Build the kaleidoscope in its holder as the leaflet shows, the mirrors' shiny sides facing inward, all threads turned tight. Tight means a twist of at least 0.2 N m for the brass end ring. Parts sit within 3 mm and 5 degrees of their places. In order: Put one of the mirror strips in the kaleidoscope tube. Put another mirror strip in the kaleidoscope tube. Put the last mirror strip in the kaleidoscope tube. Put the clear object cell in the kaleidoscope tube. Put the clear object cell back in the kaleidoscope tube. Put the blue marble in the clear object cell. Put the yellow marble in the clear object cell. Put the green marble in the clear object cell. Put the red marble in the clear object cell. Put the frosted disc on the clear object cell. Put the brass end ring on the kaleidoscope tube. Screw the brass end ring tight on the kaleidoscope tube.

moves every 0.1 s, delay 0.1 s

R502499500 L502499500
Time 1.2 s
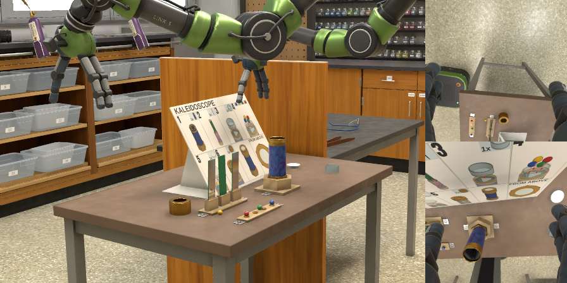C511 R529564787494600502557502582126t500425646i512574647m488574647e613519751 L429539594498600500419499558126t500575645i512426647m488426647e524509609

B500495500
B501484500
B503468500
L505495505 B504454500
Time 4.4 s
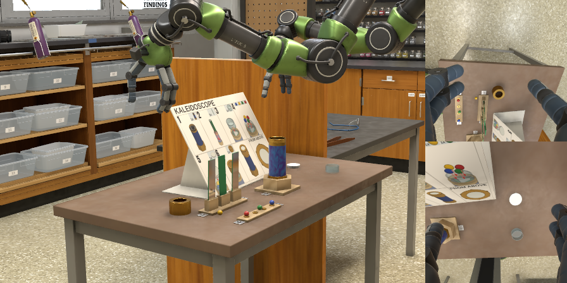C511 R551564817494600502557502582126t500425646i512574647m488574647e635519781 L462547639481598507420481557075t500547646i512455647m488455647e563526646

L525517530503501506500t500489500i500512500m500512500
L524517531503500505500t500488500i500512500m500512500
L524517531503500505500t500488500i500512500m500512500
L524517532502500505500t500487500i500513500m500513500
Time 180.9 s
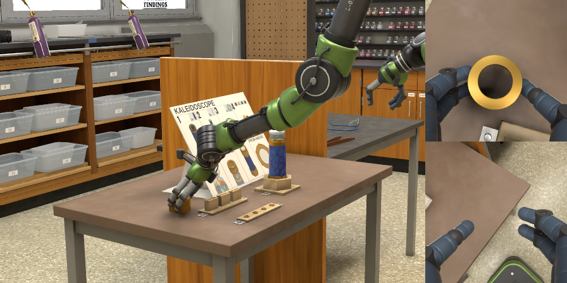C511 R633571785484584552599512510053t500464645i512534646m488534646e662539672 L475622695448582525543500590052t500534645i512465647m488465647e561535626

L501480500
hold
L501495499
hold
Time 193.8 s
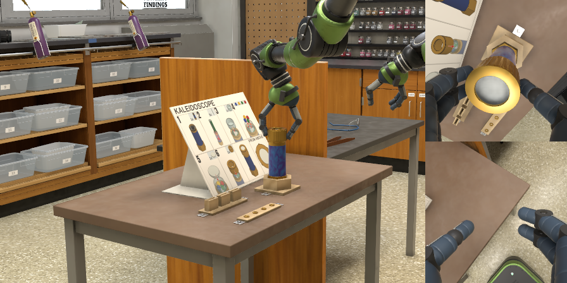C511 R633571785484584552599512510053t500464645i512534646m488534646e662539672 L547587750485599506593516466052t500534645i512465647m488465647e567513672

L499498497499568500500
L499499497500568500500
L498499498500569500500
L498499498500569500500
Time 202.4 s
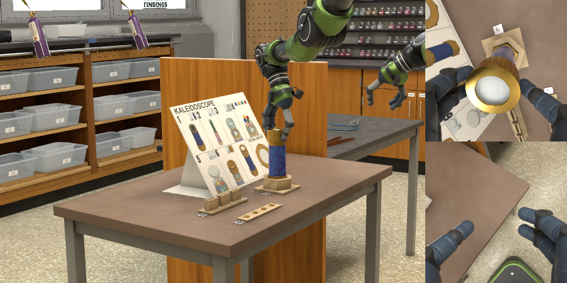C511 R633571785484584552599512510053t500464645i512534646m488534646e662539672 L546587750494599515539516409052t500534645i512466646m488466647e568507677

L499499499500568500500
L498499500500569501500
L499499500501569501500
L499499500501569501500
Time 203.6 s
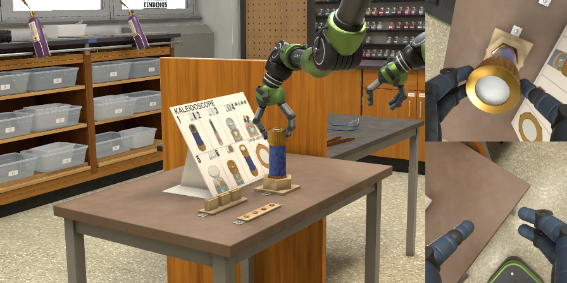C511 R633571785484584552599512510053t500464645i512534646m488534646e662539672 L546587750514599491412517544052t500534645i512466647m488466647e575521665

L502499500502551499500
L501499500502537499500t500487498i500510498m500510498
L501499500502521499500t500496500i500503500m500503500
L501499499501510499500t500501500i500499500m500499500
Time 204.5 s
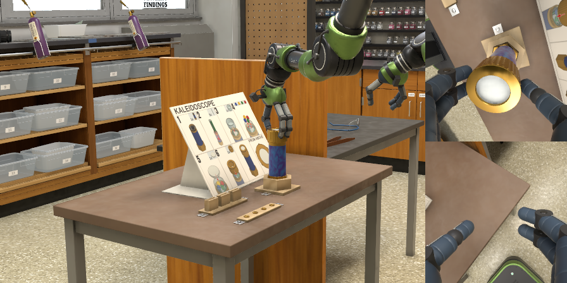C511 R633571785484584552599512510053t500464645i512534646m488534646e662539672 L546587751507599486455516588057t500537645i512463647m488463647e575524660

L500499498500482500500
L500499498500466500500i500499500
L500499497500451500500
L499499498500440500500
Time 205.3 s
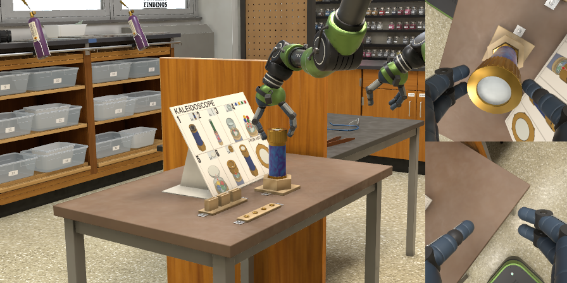C511 R633571785484584552599512510053t500464645i512534646m488534646e662539672 L546587750517599498403517515064t500541645i512460647m488460647e575520665

L500498497499432501500
L501499497499432501500
L501499497500432500500
L501499497500432500500
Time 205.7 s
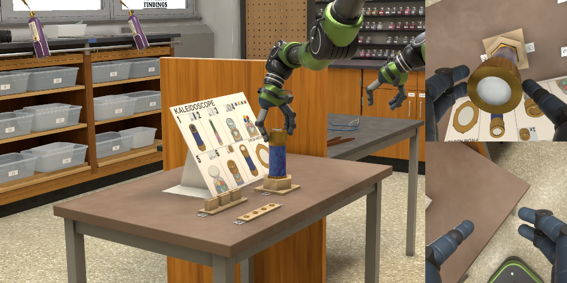C511 R633571785484584552599512510053t500464645i512534646m488534646e662539672 L546587750513599510422516440064t500541645i512460647m488460647e574514673

L501498497499432500500
L501498498499432500500
L501498498499432500500
L502499498499431500500
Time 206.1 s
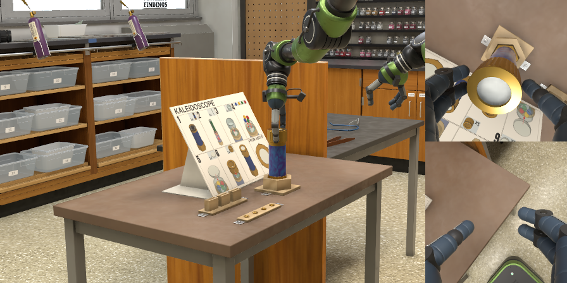C511 R633571785484584552599512510053t500464645i512534646m488534646e662539672 L546587750502599516490516402064t500541645i512460647m488460647e570508678

L501498499500431500500
L501499499500431499500
L501499499500432499500
L501499499500432499500
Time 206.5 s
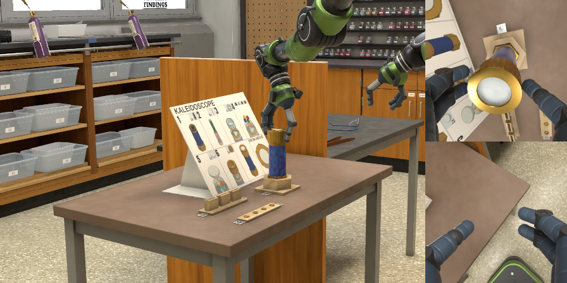C511 R633571785484584552599512510053t500464645i512534646m488534646e662539672 L547587750489599512565516426064t500541645i512460647m488460647e567507677

L501499499500432500500
L501499499500432500500
L501500499500432500500
L500500499500432500500
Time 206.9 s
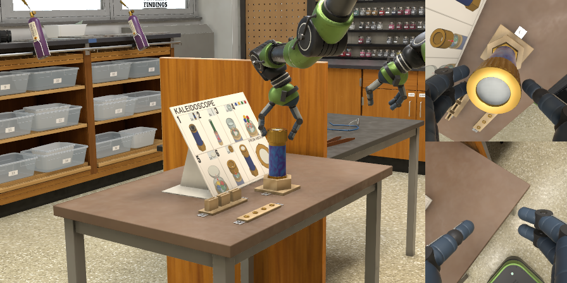C511 R633571785484584552599512510053t500464645i512534646m488534646e662539672 L547587751484599500599516496064t500541645i512460647m488460647e567514671

L499500500501432500500
L499499500501432500500
L499499500501432500500
L500499499501433500500
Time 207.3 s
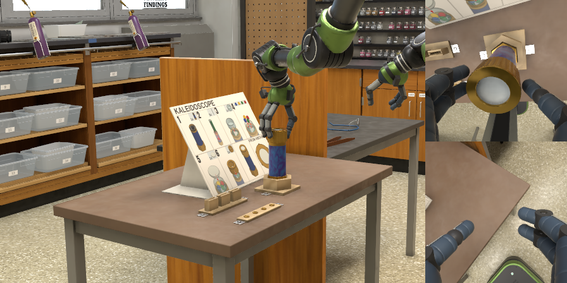C511 R633571785484584552599512510053t500464645i512534646m488534646e662539672 L546587751489599488571516569064t500541645i512460647m488460647e570520664

L500499499500437501500t500499501i500501500m500501500
L500499499500449501500t500495500i500503500m500503500
L500499500501464501500t500497500
L500499499501480500500t500495500i500505500m500505500
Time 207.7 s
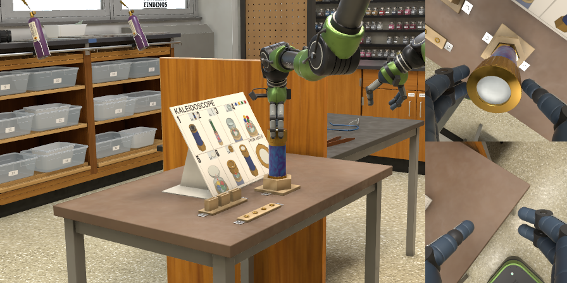C511 R633571785484584552599512510053t500464645i512534646m488534646e662539672 L546587751500599483505517599062t500540646i512461647m488461647e573524660

L500499499501491500500t500495500i500505500m500505500
L500499498500497500500t500495500i500505500m500505500
Lt500498500i500502500m500502500
Lt500492499i500507499m500507499
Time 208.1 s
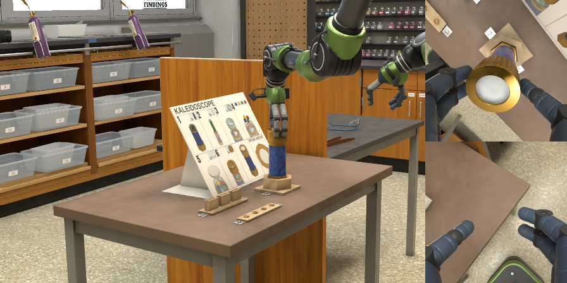C511 R633571785484584552599512510053t500464645i512534646m488534646e662539672 L546587751503599485487516598054t500536646i512464647m488464647e573524660

Lt500485497i500511498m500511498
Lt500483495i500513497m500513497
Lt500482495i500514497m500514497
Lt500483496
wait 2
L501499499500509500500
L501499499500520501500
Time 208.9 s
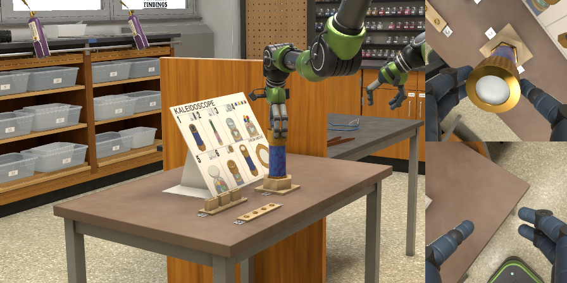C511 R633571785484584552599512510053t500464645i512534646m488534646e662539672 L546587751503599484487516598052t500534645i512465647m488466647e573524660

L501499498500537501500
L502499498500551500500
L502499497500562499500
L501499498500568499500
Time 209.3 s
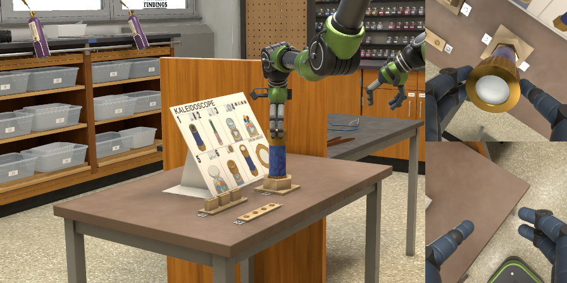C511 R633571785484584552599512510053t500464645i512534646m488534646e662539672 L546587751496599484522516596051t500534645i512465647m488466647e572523660

L501499498500570499500
L501499497500571500500
L501499497500571500500
L500499497500571499500
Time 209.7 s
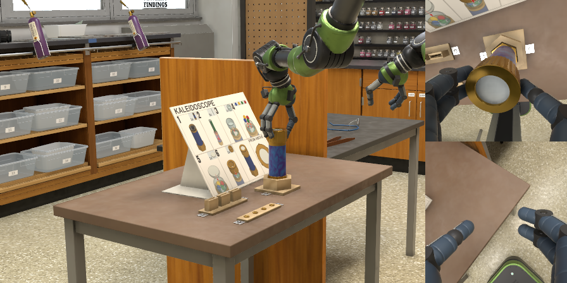C511 R633571785484584552599512510053t500464645i512534646m488534646e662539672 L547587751486599492585516550051t500534645i512465647m488466647e569519665

L500499497499570499500
L499499497499570500500
L499499497499570500500
L499499497499571500500
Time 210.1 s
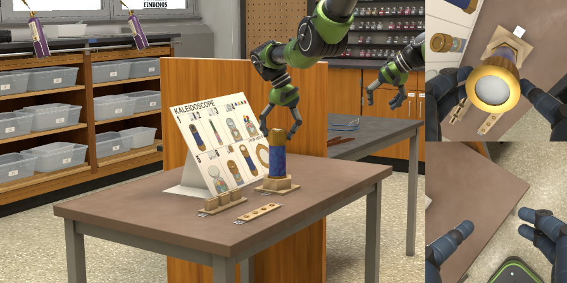C511 R633571785484584552599512510053t500464645i512534646m488534646e662539672 L547588750485599505594516470051t500534645i512465646m488466646e567512673

L499499497499571500500
L498499498499571501500
L498499498500570501500
L498499499500570501500
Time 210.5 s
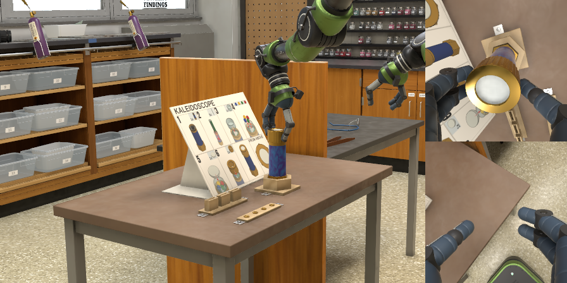C511 R633571785484584552599512510053t500464645i512534646m488534646e662539672 L546588750494599515540516410051t500534645i512465646m488466646e568507678

L498499499500571501500
L498499499500571502500
L498499500500571502500
L499499500501569502500
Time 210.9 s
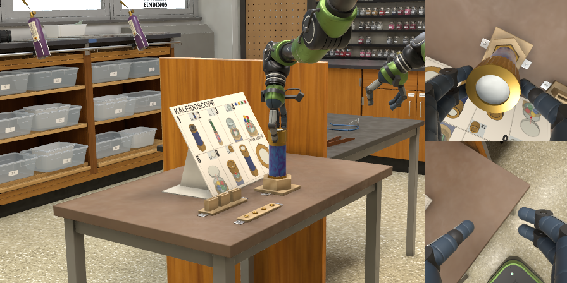C511 R633571785484584552599512510053t500464645i512534646m488534646e662539672 L546588750508599514460516410051t500534645i512465647m488466646e571509677

L499499500501563501500
L499499500501555501500
L499499500501541501500
L499499500501530501500
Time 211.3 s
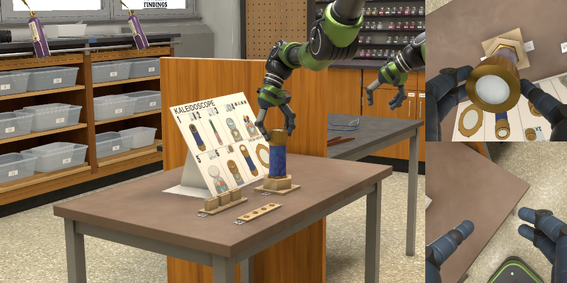C511 R633571785484584552599512510053t500464645i512534646m488534646e662539672 L546588750515599505409516462051t500534645i512465647m488466646e574516671

L500499500501522501500
L500499500501518501500
L500499500501517500500
L500499499501516500500
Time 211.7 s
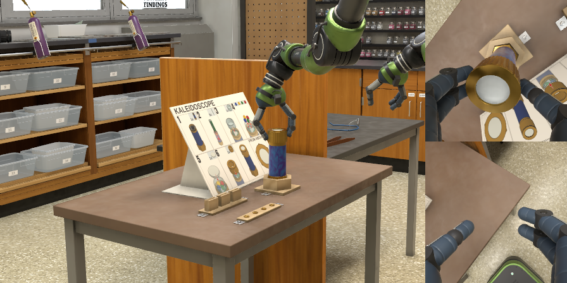C511 R633571785484584552599512510053t500464645i512534646m488534646e662539672 L546588750515599501401515492051t500534645i512465646m488466646e575519668

L500499499501517500500
L500499499500517500500
L500499499500517500500
L501499499500517500500
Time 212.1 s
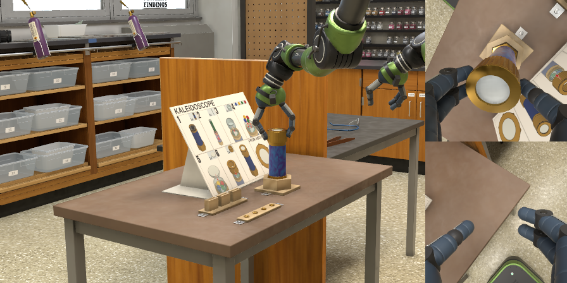C511 R633571785484584552599512510053t500464645i512534646m488534646e662539672 L546588750515599498402515512051t500534645i512465646m488466646e575520666

L501499499501517500500
L501499499501516500500
L501499499501513500500
L501499499500510500500
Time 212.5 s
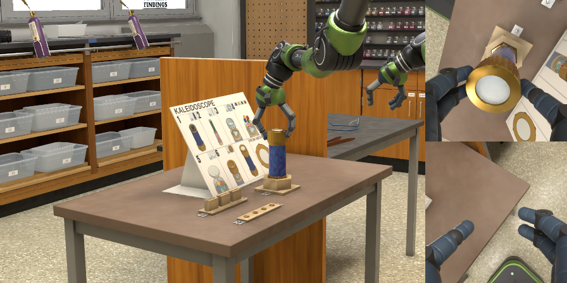C511 R633571785484584552599512510053t500464645i512534646m488534646e662539672 L546588751514599495406515530051t500534645i512466646m488466646e576521664

L500499499500508500500
L500499499500507500500
L500499499500506500500
L500499499500506500500
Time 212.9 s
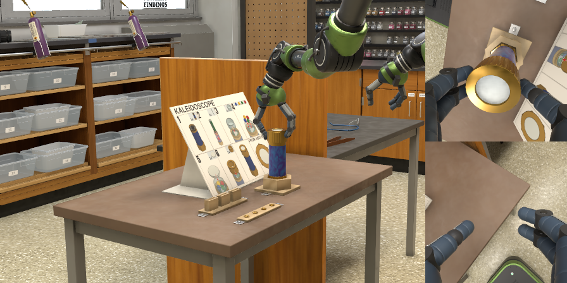C511 R633571785484584552599512510053t500464645i512534646m488534646e662539672 L546588751514599493409515539051t500534645i512466646m488466646e576522664

L500499499501507500500
L501499499501507500500
L501499499501507499500
L500499498500507499500
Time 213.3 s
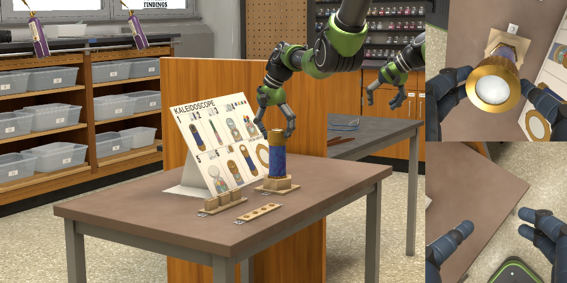C511 R633571785484584552599512510053t500464645i512534646m488534646e662539672 L546588751513599493412515545051t500534645i512465646m488466646e576522663

L500499498500499500500
hold
hold
hold
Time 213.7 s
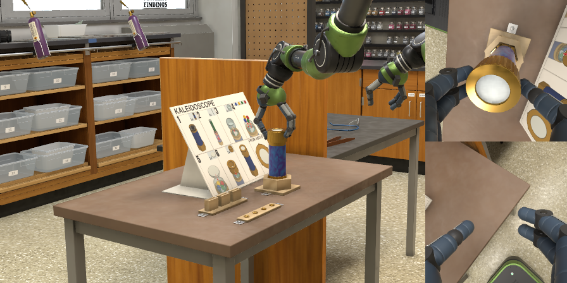C511 R633571785484584552599512510053t500464645i512534646m488534646e662539672 L546588751513599493412515545051t500534645i512465646m488466646e576522663

hold
Lt500489498i500509499m500508499
Lt500497500i500502500m500502500
Lt500501500i500499500m500499500
Lt500502500i500498500m500498500
Lt500503500i500497500m500497500
hold
Li500499500
Lt500501500
L500498499t500506500i500495500m500494500
L500495499t500514500i500486500m500486500
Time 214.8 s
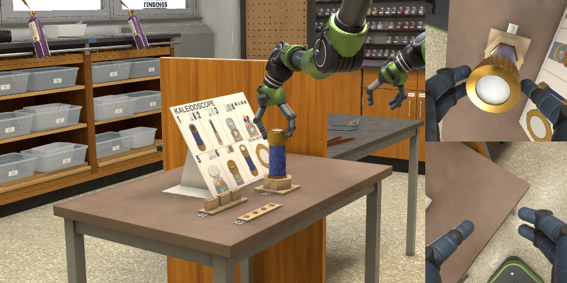C511 R633571785484584552599512510053t500464645i512534646m488534646e662539672 L546588751513599493412515545059t500538645i512462647m488463647e576522663

L500489499t500515500i500486500m500486500
L500480498m500490500
L500473498t500505500
L500470498
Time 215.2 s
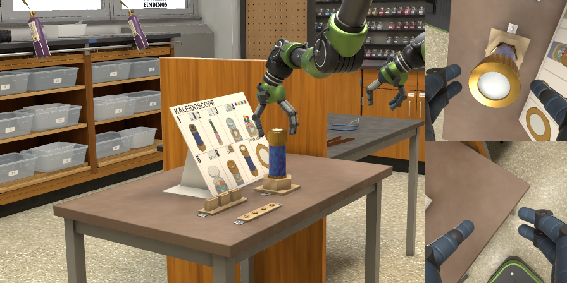C511 R633571785484584552599512510053t500464645i512534646m488534646e662539672 L546585751513599493412515545086t500552645i512449647m488449647e576522663

L500472498i500499500
L501479498501500501500
L502486495504499502500
L504493488509498504500
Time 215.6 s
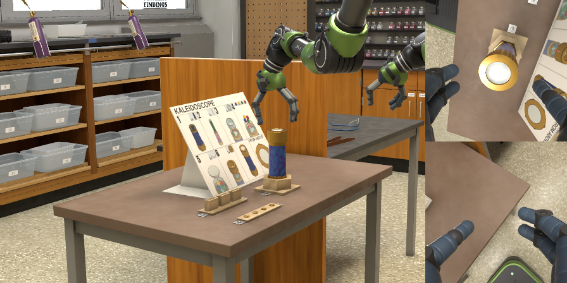C511 R633571785484584552599512510053t500464645i512534646m488534646e662539672 L546575751513599493412515546089t500554645i512448647m488448647e576523663

L507495479516497507500
L511497466522495511500
L515495455527494513500
L518495444529492513500
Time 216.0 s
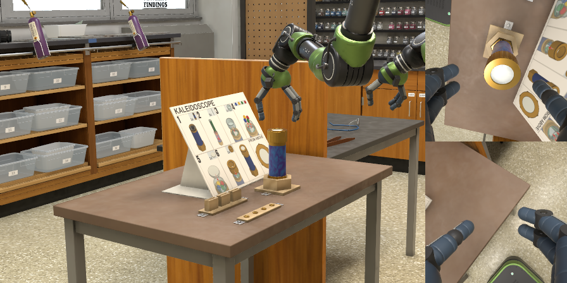C511 R633571785484584552599512510053t500464645i512534646m488534646e662539672 L547573746505599509410501544090t500554645i512447647m488448647e580531649

L519494440528492511500
L519494442525492509500
L516495449520494507500
L512496462515495505500
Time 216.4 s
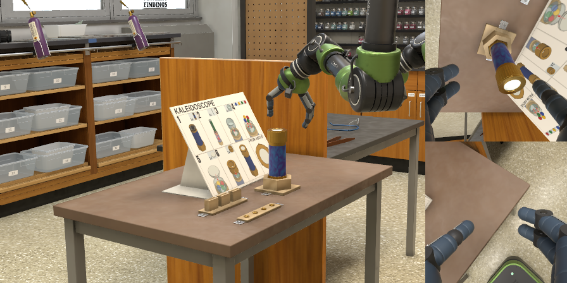C511 R633571785484584552599512510053t500464645i512534646m488534646e662539672 L553571727490591540408476531090t500554645i512447647m488448647e589541615

L508498475509497503500
L505499488505499501500
hold
hold
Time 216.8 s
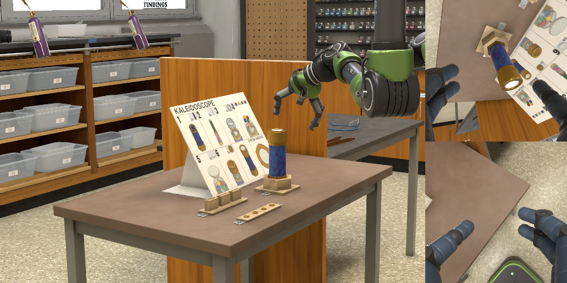C511 R633571785484584552599512510053t500464645i512534646m488534646e662539672 L556570717484584552408468523090t500554645i512447647m488448647e591540599

hold
hold
L500499498
hold
hold
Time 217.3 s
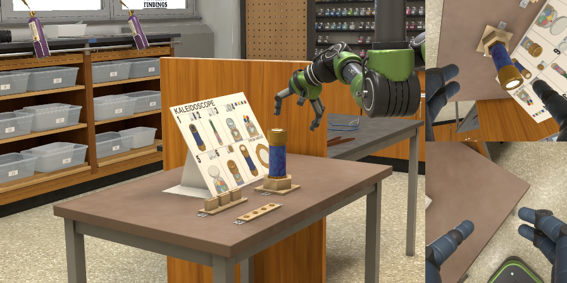C511 R633571785484584552599512510053t500464645i512534646m488534646e662539672 L556570717484584552408468523090t500554645i512447647m488448647e591540598

hold
hold
hold
hold
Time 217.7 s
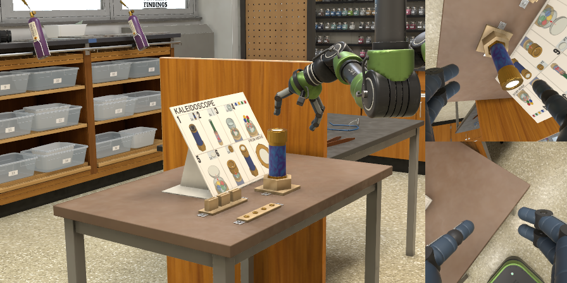C511 R633571785484584552599512510053t500464645i512534646m488534646e662539672 L556570717484584552408468523090t500554645i512447647m488448647e591540598

hold
hold
hold
hold
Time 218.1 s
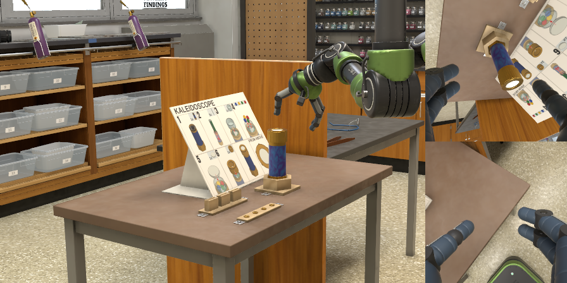C511 R633571785484584552599512510053t500464645i512534646m488534646e662539672 L556570717484584552408468523090t500554645i512447647m488448647e591540598

done
